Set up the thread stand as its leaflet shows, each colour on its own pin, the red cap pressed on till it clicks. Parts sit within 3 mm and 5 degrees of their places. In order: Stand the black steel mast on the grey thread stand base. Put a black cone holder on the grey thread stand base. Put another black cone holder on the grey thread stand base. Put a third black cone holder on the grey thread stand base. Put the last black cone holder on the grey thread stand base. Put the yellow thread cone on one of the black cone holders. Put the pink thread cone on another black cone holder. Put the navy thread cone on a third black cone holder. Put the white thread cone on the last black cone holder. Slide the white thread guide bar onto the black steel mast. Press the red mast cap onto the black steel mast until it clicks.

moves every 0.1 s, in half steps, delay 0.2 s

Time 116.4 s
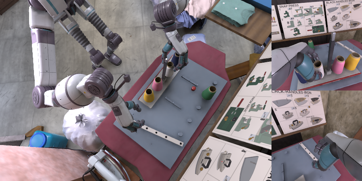C570 R491697288543590510504509401030t521532653i534583654m509582654e371710319 L532699358478590463416501554055t521479653i534405654m509404655e553696495

R540548477499530532500 L577468567494506505500i500501500e506488593
R542548476499528532500 L594484574491506507500t500499500e501496608
R542546476497528532500 L598488577489506507500e495498610
R540548475497528530500e582460505 L598490577491506507500e491498604
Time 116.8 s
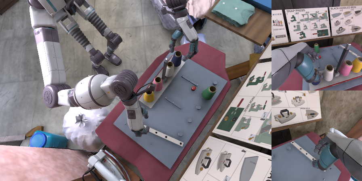C570 R498706282524597504482508402031t521532653i534584654m509584654e389706319 L546691370474588461418501557055t521480653i534405654m509405655e555692512

R540546477498526528500e567428494 L596490574491506509500e488494595
R532536479498522522500e549420490 L596490572491506507500e487492587
R519526484499516516500e537436493 L590494570491506507500e486494575
R511516489499510510500e524464498 L571492556492504505500e487494555
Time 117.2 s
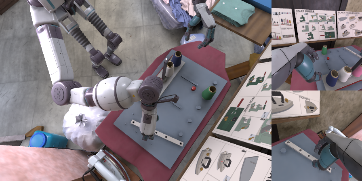C570 R505716277505600500464502407031t521532653i534584654m509584654e403694318 L565689385467584457420500560054t521479653i534405654m509405655e553690531

R506508495499506506500e514482501 L551494540494504503500
R502504496e508492501 L530496523
R502502498 L517498512498500502500
L507502507500500502500
